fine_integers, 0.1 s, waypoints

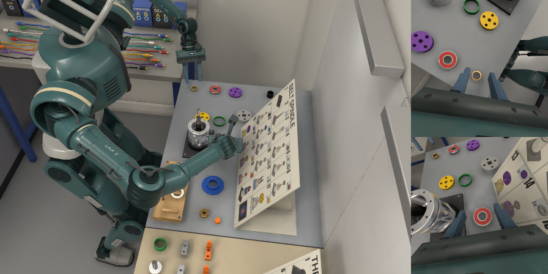R 486 -19 49, -1 70 -71, 100 1 0, 63. L 325 283 55, 17 -47 -87, -94 -35 0, 42. Base. Camera 517 -911 1103, -8 65 -76, 99 13 1
48649,-1920,4927,-17533,-17691,-7222,6316,32505,28330,5530,22813,-15877,6109,4181,0,0,0

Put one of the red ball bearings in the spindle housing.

48672,-1946,4966,-17691,-17659,-7187,6316,32568,28454,5003,22823,-15888,6085,4181,-48,-4,-1
